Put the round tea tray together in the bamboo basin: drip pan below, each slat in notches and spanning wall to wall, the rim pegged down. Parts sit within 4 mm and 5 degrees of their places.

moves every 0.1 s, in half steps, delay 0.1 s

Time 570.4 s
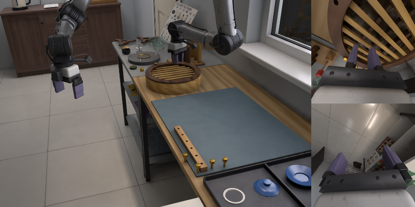C528 R417621503500600500584500446094e405568584 L523643633500600500428500431028e575597570

L511502383500508500500
L511502383500508500500
L510502386498508501500
L510500386498508501512
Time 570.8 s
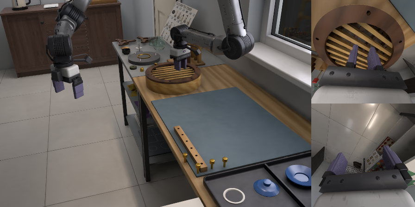C528 R417621503500600500584500446094e405569584 L525643608500600500424500435028e582594549

L512500385499508498500
L512500385499508498500
L510502386500508500500e525450412
L511502388500508500500e526444414
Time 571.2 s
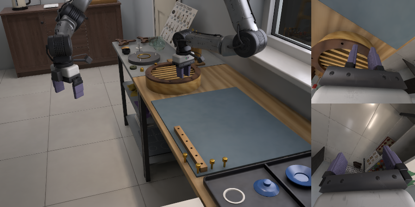C528 R417621503500600500584500446094e405568584 L528643584500600500420500440039e588584530

L512500385500508500500
L512500385500508500500
L512500385500508500500
L510500386498508501500
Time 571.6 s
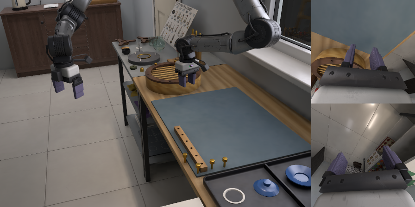C528 R417621503500600500584500446094e405568584 L531643560500600501417501445040e594571515

L510500386498508501500
L512500385500508500500
L512500385500508500500
L510500386500508500500
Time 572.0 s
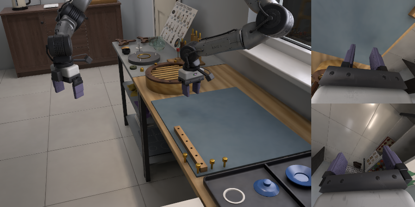C528 R417621503500600500584500446094e405568584 L533643535500600500413500450040e599559506

L511500388500508500500
L510500386500508500500
L512500385500508500500
L512500385500508500500
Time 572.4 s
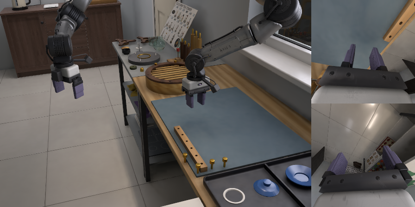C528 R417621503500600500584500446094e405568584 L536643511500600500411500455040e601549500

L511500388500508500500
L511498388500508500500e488472477
L512498385498508501500
L511500383498508501500
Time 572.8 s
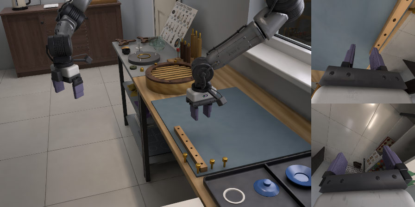C528 R417621503500600500584500446094e405568584 L538643487500600500408500461040e599543496

L511500388500508500500
L510500386499508498500
L510500386499508498500
L510500390500508500500
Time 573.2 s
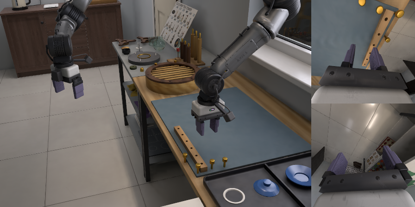C528 R417621503500600500584500446094e405568584 L541643462500600501406501466040e594543492

L510502408498508501500
L508506428
L503514460
L500516485500502500500
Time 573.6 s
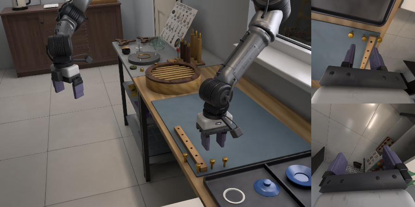C528 R417621503500600500584500446094e405568584 L542645446500600500405500469040e587546490

hold
hold
L500500500
hold
hold
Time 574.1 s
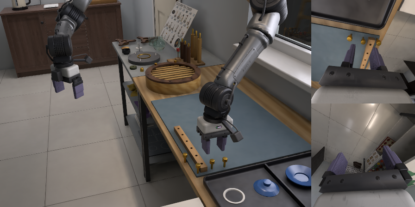C528 R417621503500600500584500446094e405568584 L542646446500600500405500470040e586546490

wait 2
L500514500
L501530502
L499544503
L501548502
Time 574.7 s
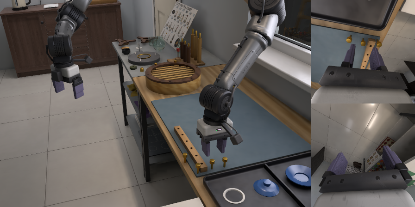C528 R417621503500600500584500446094e405568584 L542650446500600500405500470040e583550491

L500542500
L500532500
L500518500
hold
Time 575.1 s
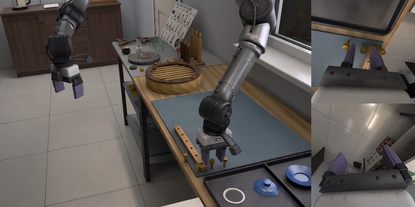C528 R417621503500600500584500446094e405568584 L542658447500600501405500470040e578555493

hold
L501498497500500500460
hold
L500500500
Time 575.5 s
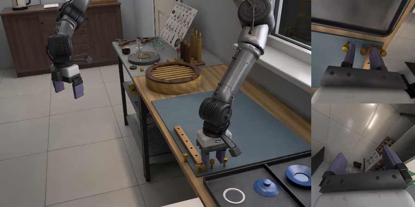C528 R417621503500600500584500446094e405568584 L542658446500600500405500470040e578555493

hold
hold
hold
hold
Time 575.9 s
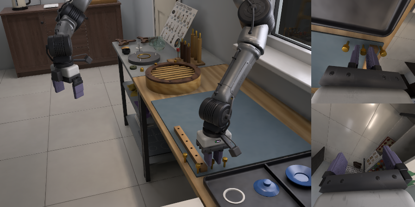C528 R417621503500600500584500446094e405568584 L542659447500600500405500470015e578555493

hold
hold
hold
L504480505
L510462515e539462491
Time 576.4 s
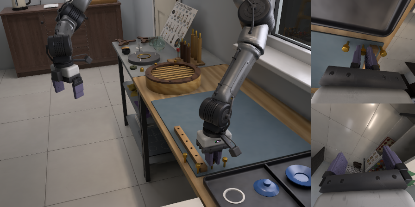C528 R416621503500600500584500446094e405568584 L542657447500600500405500470014e580554492

L528462543
L541476574500500500500
L540484600
L524486609
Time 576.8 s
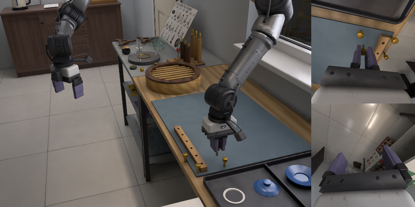C528 R417621503500600500584500446094e405568584 L550651461500600499405500470014e595545494

L504486611
L484486610
L468488608
L456490604
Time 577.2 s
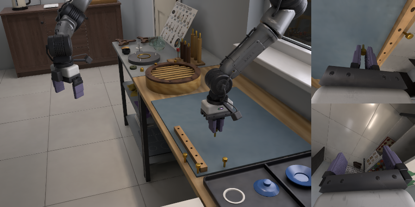C528 R417621503500600500584500446094e405568584 L547648484500600500405500470014e603543498

L450490602
L450488602e484524502
L450488602
L450488602
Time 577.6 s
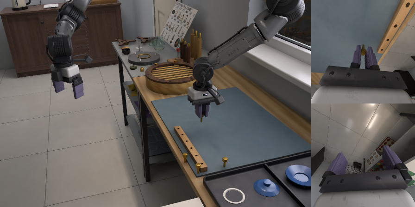C528 R417621503500600500584500446094e405569584 L536645506500600500405500470014e600548499

L450490602
L450490602
L450490602
L450488602
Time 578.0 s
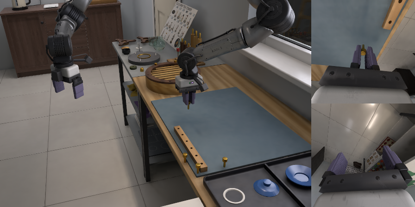C528 R417621503500600500584500446094e405568584 L526643527500600500405500470014e593558502

L450488602
L450488602
L450490602
L450490602e432560534
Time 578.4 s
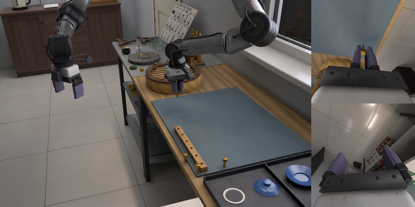C528 R417621503500600500584500446094e405568584 L515640549500600500405500470014e582571507

L450488602
L450488602
L452488601
L450488602
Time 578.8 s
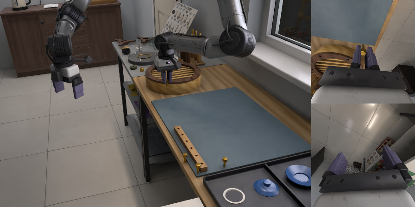C528 R417621503500600500584500446094e405568584 L505638570500600500405500470014e567584517

L450490602
L450492602
L451492604
L450492602
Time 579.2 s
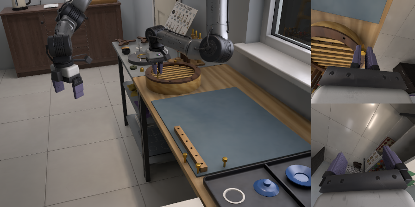C528 R417621503500600500584500446094e405568584 L494636592500600500405500470014e551593534

L450494602
L453498597
L463508580
L473518556
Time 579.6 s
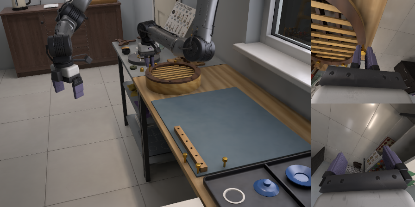C528 R416621504500600500584500446094e405568584 L484636612500600500405500470014e538597551

L488520529
L497516508
L500510500
hold
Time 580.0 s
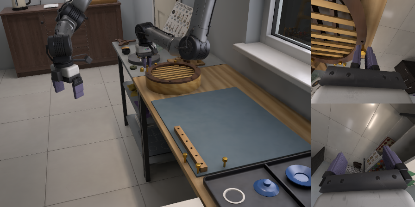C528 R417621503500600500584500446094e405568584 L482640616500600500405500470014e536597554

hold
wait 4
L502504499
L506508500
L506514500
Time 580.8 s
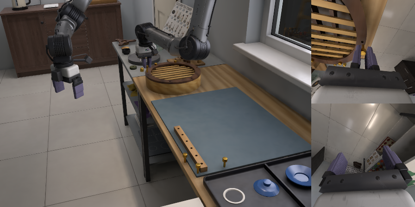C528 R417621503500600500584500446094e405568584 L483640616500600500405500470014e537597554

L503518501
L498520501
L497520499
L499520498
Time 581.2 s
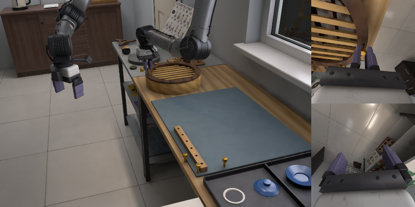C528 R417621503500600500584500446094e405568584 L483644616500600500405500470014e537598555

L500520500
L500520500
L500518500
L500514500
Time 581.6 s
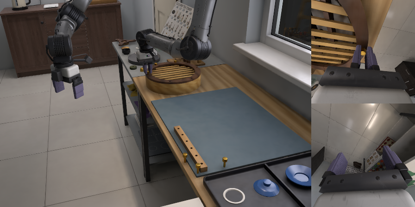C528 R417621503500600500584500446094e405568584 L483648616500600500405500470014e538598555

L500508500
L500504500
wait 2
L500504500500498500514
hold
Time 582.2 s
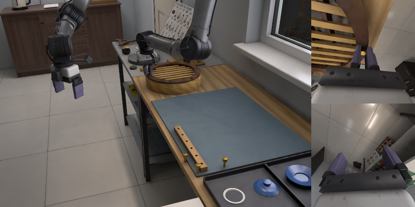C528 R417621503500600500584500446094e405568584 L483649616500600500405500470014e538598555

L500504500500500500500
hold
hold
hold
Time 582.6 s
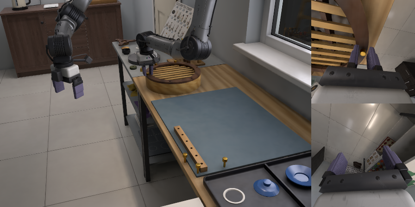C528 R417621503500600500584500446094e405569584 L483650616500600500405500470028e538598555

hold
hold
L502480495
L506466483
L518474449e518492449
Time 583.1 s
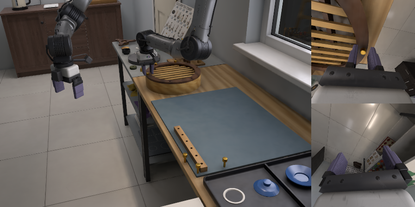C528 R417621504500600500584500446094e405568584 L484646614500600500405500470028e539598553

L535492415
L544500396
L545502393
L542502395
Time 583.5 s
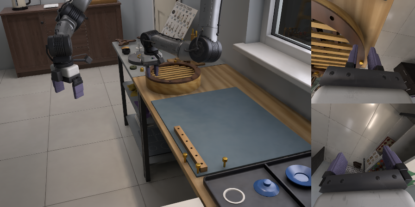C528 R417621503500600500584500446094e405568584 L492645594500600500405500470028e549594536

L542502395
L544500394
L546500395500500500512
L544502394
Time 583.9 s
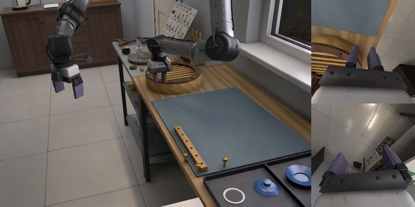C528 R417621503500600500584500446094e405568584 L501645572500600500405500470028e563586520

L544502394
L544500394
L544500394
L544500394
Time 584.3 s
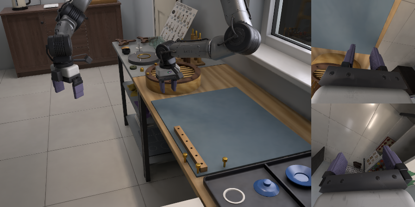C528 R417621503500600500584500446094e405568584 L511645550500600500405500470040e577574508

L544502394
L544502394
L544500394
L544500394e538442472
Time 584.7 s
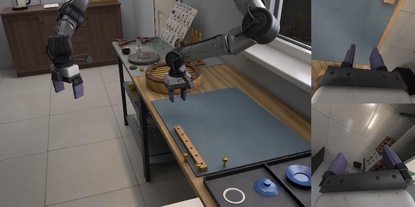C528 R417621503500600500584500446094e405568584 L520646527500600500405500470040e588561501

L544500394
L544500394
L544500394
L544500396
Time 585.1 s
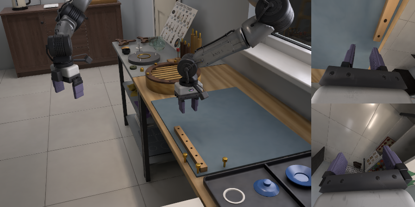C528 R417621503500600500584500446094e405568584 L530646505500600500405500470040e595551497

L544500394
L544500394
L544500394
L544500394
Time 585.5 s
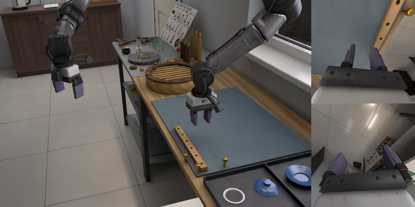C528 R417621503500600500584500446094e405568584 L539646482500600501405500470040e598544495

L544500394
L544500394
L541500399
L536500412
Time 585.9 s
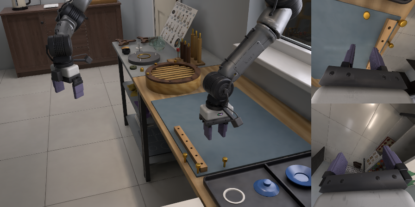C528 R417621503500600500584500446094e405568584 L549646460500600501405500470040e597543494

L528500430
L519500456
L510500477
L503500490
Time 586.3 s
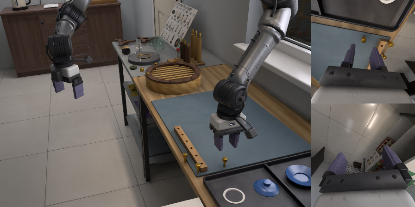C528 R417621503500600500584500446094e405568584 L553646449500600501405500470040e594544493

hold
hold
hold
hold
L500514500
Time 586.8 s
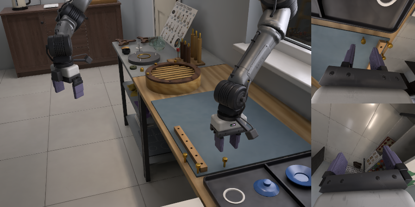C528 R417621503500600500584500446094e405568584 L553646449500600500405500470040e594544493

L500530500e480514497
L498544501
L497548499
L500544500
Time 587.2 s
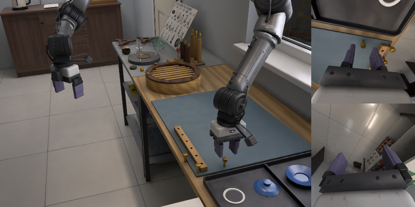C528 R417621503500600500584500446094e405568584 L553654449500600500405500470040e588549493

L500534500
L502518499
hold
L500500500
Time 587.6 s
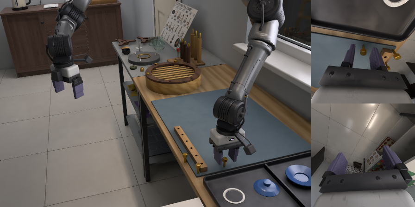C528 R417621503500600500584500446094e405568584 L553659449500600500405500470040e586552494

L500500500500500500460
hold
hold
hold
hold
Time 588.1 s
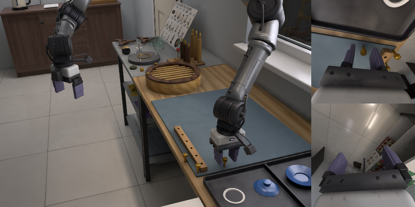C528 R417621503500600500584500446094e405568584 L553659449500600500405500470031e586552494

hold
hold
hold
hold
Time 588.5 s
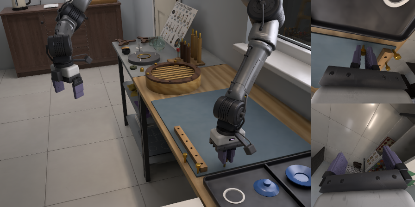C528 R417621503500600500584500446094e405568584 L553659449500600500405500470014e586552494

hold
L506484509
L512470523
L522468554
L524476585
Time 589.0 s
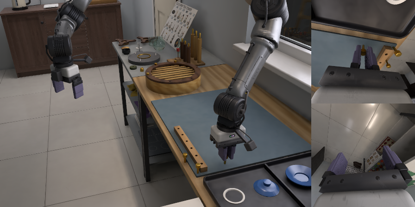C528 R417621503500600500584500446094e405568584 L555655452500600500405500470014e593547494

L517482605
L506484612
L498486613
L494486614
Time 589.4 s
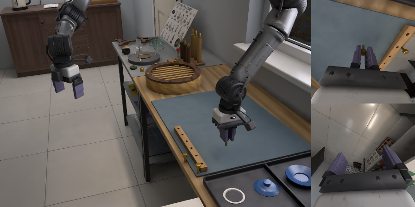C528 R417621503500600500584500446094e405568584 L557650474500600500405500470014e605541499

L494488614
L494488613e521496515
L494488613
L494486613
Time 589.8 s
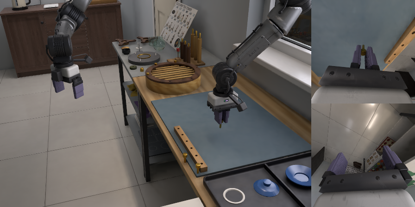C528 R417621503500600500584500446094e405568584 L556648498500600500405500470014e611541503

L495488612
L494488613
L492488613
L494486613
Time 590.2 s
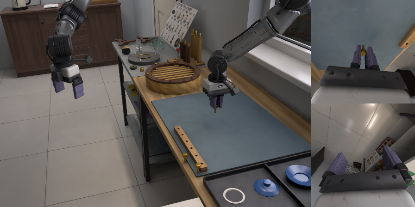C528 R417621503500600500584500446094e405568584 L554645522500600500405500470014e613545507

L495486612
L494488613
L494488613
L494488613e486554529
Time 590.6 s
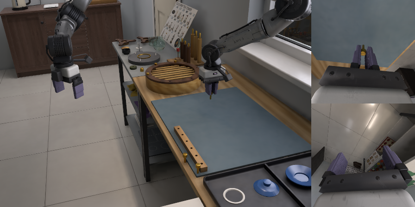C528 R417621503500600500584500446094e405568584 L553642546500600500405500470014e613553513

L494488613e482558535
L494488613e481562544
L494486614
L494486613
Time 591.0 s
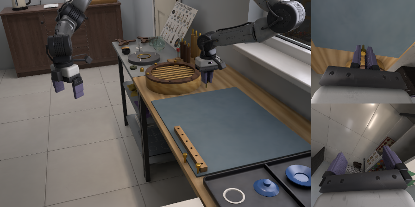C528 R417621503500600500584500446094e405568584 L551639570500600500405500470014e609566522

L494488613
L494490613
L494490613
L494492614
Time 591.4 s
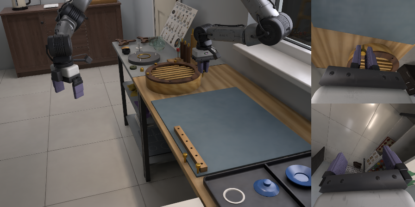C528 R417621503500600500584500446094e405568584 L550637594500600500405500470014e605579537

L494494614e469550588
L494496613e467544589
L493496611e470536592
L494498608e473528593
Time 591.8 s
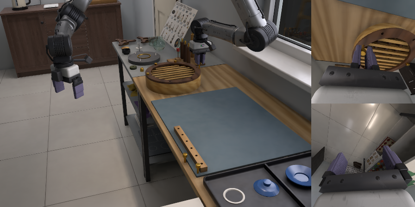C528 R417621503500600500584500446094e405569584 L548635618500600500405500470014e598588557

L497508590e477518576
L498518564
L499520530
L499518509
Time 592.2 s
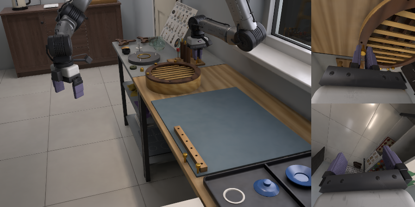C528 R417621503500600500584500446094e405568584 L547638635500600500405500470014e594591569

hold
hold
L500500500
hold
hold
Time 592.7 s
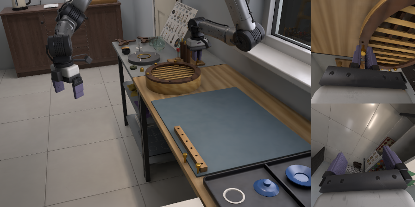C528 R417621503500600500584500446094e405568584 L547639636500600500405500470014e594591568

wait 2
L502502499
L504506499
L504516499
L502522499
L500522500
